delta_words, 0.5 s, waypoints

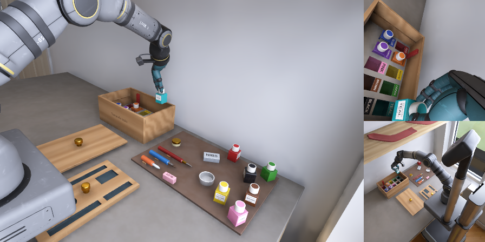R -57 296 822, 26 96 -10, -29 17 94, 17, tips 13 24 104, 18 53 105, 4 54 106. Base. Camera 472, 4 46 89, 100 -9 0

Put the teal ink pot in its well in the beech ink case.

R left 1 down 53 near 2 tipaway 3 cw 2 tipleft 2 close 15t501513496i499492498m501494498 B500500500
